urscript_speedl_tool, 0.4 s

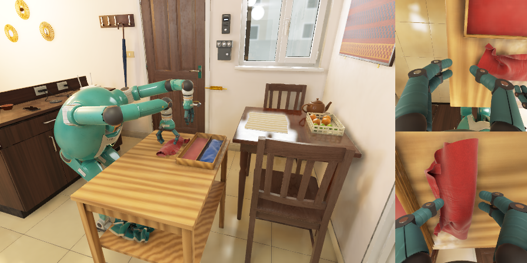R -179 552 1145, -1 100 0, -95 -1 30, 63, tips 0 -40 140, 12 40 142, -12 40 141. L -62 488 1323, 1 100 0, -32 0 -95, 32, tips 0 25 145, 12 -24 147, -12 -24 146. Base. Camera 1356, 0 39 92, 100 1 0

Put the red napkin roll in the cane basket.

speedl(in_tool([0.004, 0.004, 0.052, 0.00, 0.00, -0.02]), a=5) # right
rq_move(126) # right
set_thumb([0.000, 0.000, 0.000]) # right
set_index([0.000, 0.000, 0.000]) # right
set_middle([0.000, 0.000, 0.000]) # right
speedl(in_tool([0.000, 0.000, 0.000, 0.00, 0.00, 0.00]), a=5) # left
rq_move(190) # left
set_thumb([0.000, 0.000, 0.000]) # left
set_index([0.000, 0.000, 0.000]) # left
set_middle([0.000, 0.000, 0.000]) # left
set_base([0.000, 0.000, 0.000])
